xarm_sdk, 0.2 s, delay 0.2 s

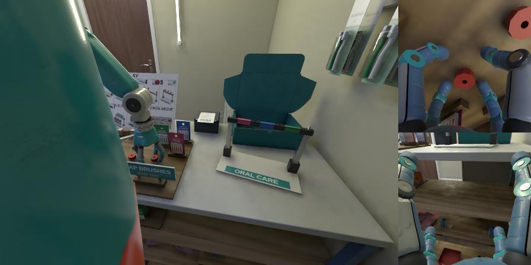R 301 -62 815, 48 88 5, 62 -30 -73, 126, tips 0 -73 123, 72 0 123, 0 72 123, -72 0 123. L 202 523 875, 0 0 -100, -69 72 0, 55, tips 0 34 124, 34 0 123, 0 -34 123, -34 0 123. Base. Head 57 30. Camera 124 76 1226, 47 73 -50, 84 -54 0
right.set_servo_cartesian([300.9, -62.0, 815.0, -85.8, -43.1, -31.6])
right.set_gripper_position(850)
right.move_thumb(0.0, -72.6, 123.2)
right.move_index(72.4, 0.0, 123.3)
right.move_middle(0.0, 72.4, 123.2)
right.move_ring(-72.4, 0.0, 123.3)
left.set_servo_cartesian([201.9, 523.1, 875.0, 180.0, 0.0, -136.1])
left.set_gripper_position(370)
left.move_thumb(0.0, 34.0, 123.6)
left.move_index(33.7, 0.0, 123.4)
left.move_middle(0.0, -34.3, 123.2)
left.move_ring(-34.0, 0.0, 123.3)
base.move(0.0, 0.0, 0.0)
head.move(57.2, 30.2)

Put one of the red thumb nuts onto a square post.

right.set_servo_cartesian([301.1, -62.0, 814.9, -85.8, -43.1, -31.6])
right.move_index(72.3, 0.0, 123.3)
right.move_middle(0.0, 72.3, 123.3)
left.set_servo_cartesian([217.5, 522.4, 874.1, 180.4, 0.1, -136.1])
left.move_thumb(0.0, 34.1, 123.5)
left.move_index(34.1, 0.0, 123.3)
left.move_middle(0.0, -34.4, 123.1)
left.move_ring(-34.0, 0.0, 123.4)
head.move(57.0, 30.2)
